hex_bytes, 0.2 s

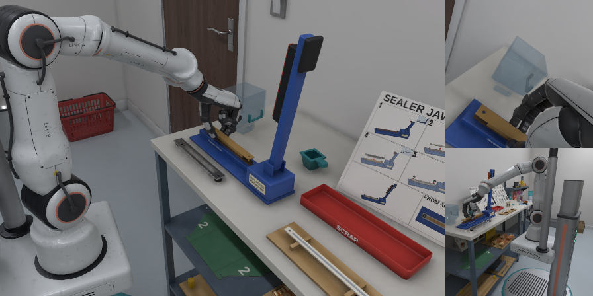R -2 602 1094, 4 100 2, 84 -5 55, 19, tips 22 47 176, 34 87 178, 9 88 177, -14 58 81, -31 59 73. Base. Camera 670, 1 52 86, 100 -1 0

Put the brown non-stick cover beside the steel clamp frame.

800800800800800800F808008008008008008008008008007FD8127F7800800800800800800
